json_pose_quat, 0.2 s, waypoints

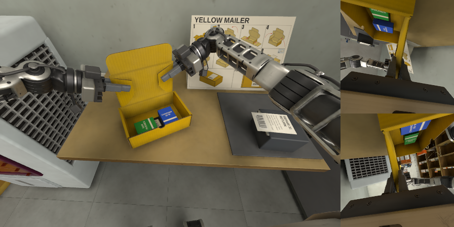R 526 -29 156, -29 86 -42, -94 -33 -1, 8. L 484 97 157, 28 -86 -43, 95 30 2, 8. Base. Head -6 50. Camera 117 -8 443, 64 -7 -77, -11 -99 0
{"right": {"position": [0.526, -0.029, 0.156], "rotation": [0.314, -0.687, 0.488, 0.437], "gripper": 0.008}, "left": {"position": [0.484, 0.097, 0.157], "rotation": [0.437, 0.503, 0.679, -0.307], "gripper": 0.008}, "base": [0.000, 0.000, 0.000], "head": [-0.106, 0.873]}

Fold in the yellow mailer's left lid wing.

{"right": {"position": [0.522, -0.028, 0.155], "rotation": [0.350, -0.692, 0.481, 0.409], "gripper": 0.000}, "left": {"position": [0.478, 0.097, 0.155], "rotation": [0.460, 0.525, 0.660, -0.277], "gripper": 0.000}, "head": [-0.107, 0.872]}
